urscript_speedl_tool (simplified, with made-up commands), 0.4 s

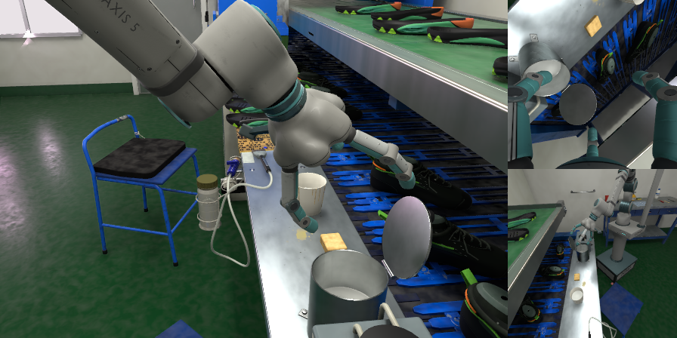R 144 294 561, 56 77 30, 68 -64 36, 159, tips 0 -90 179, 77 45 179, -77 45 179. Camera 559, 0 44 90, 100 1 0

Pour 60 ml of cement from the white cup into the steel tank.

speedl(in_tool([0.190, 0.054, 0.084, 0.07, 0.20, -0.28]), a=5)
rq_move(70)
set_thumb([0.000, 0.023, 0.000])
set_index([-0.021, -0.012, 0.000])
set_middle([0.021, -0.012, 0.000])
